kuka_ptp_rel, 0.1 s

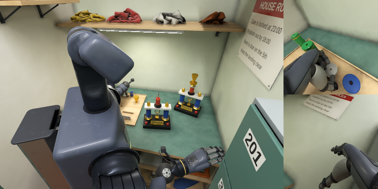R joints -11 13 -38 128 -70 -45 63, 469 -83 1013, 84 -2 -54, 54 -2 84, 96, tips 15 -12 123, 21 106 124, 4 106 125, -13 107 122, -28 104 102. L joints -8 41 43 64 2 -65 86, 255 820 812, 26 15 -95, 51 -86 0, 22, tips 16 -20 107, 17 -71 108, 6 -44 74, -10 -41 66, -21 -39 59. Torso joints 754. Base. Camera 78 -360 1602, 24 80 -55, 96 -29 -1

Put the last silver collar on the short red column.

L: GRIP(7.1)
L: SET_thumb({thumb_x -0.4, thumb_y -1.8, thumb_z 0.0})
L: SET_little({little_x 0.9, little_y 0.0, little_z -0.2})
